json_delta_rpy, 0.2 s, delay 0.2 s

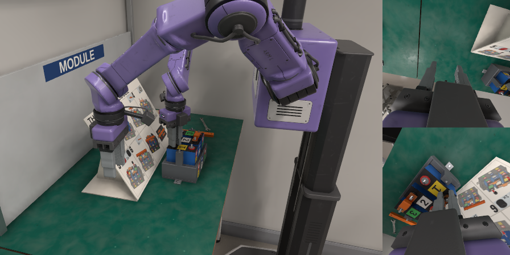R 375 42 934, 0 0 -100, 65 76 0, 13. L 467 336 1013, 0 0 -100, -3 -100 0, 46. Base. Camera 195 943 1435, 12 -89 -44, -99 -15 3

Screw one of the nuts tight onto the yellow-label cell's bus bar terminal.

{"right": {"position": {"x": 0.4, "y": 0.6, "z": 0.0}, "rotation": {"roll": 0.0, "pitch": 0.0, "yaw": -3.2}}}
